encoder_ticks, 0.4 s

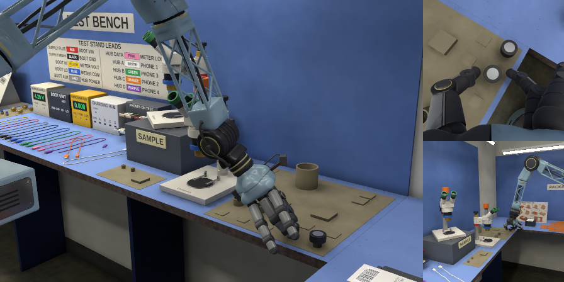R joints 7 54 -12 108 75 -23 64, 720 -343 38, 25 -60 -76, -91 -41 2, 55, tips 0 -40 176, 30 125 157, 0 38 178, -30 124 157. Torso joints 624. Base. Camera -322 -855 599, 78 56 -29, 58 -82 -2
2132,2668,1915,3271,2906,1782,2775,55,0,-40,176,30,125,157,0,38,178,-30,124,157,624,0,0,2048

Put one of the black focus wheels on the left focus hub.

2133,2669,1916,3271,2902,1782,2779,44,0,-33,176,30,125,156,0,31,178,-30,124,157,624,0,0,2048
